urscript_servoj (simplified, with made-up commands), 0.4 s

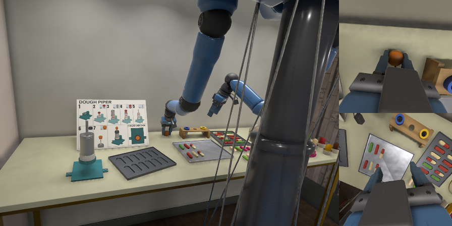R joints -34 12 109 6 -100 -18, 482 69 1001, 21 28 -94, 80 -60 0, 77. L joints 12 20 60 1 -59 -1, 628 331 800, 34 6 -94, 20 -98 0, 37. Torso joints 770. Base. Camera -692 390 1298, 96 -5 -26, -3 -100 9
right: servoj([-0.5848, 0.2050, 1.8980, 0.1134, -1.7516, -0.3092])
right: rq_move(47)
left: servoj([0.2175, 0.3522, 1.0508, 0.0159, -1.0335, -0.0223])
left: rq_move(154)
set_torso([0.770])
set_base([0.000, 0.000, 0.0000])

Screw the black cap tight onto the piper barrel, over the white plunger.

right: servoj([-0.4799, 0.1598, 1.9116, 0.1566, -1.7859, -0.4974])
left: servoj([0.2167, 0.3180, 1.2526, 0.0164, -1.2003, -0.0193])
left: rq_move(254)
set_base([0.000, 0.000, -0.0005])
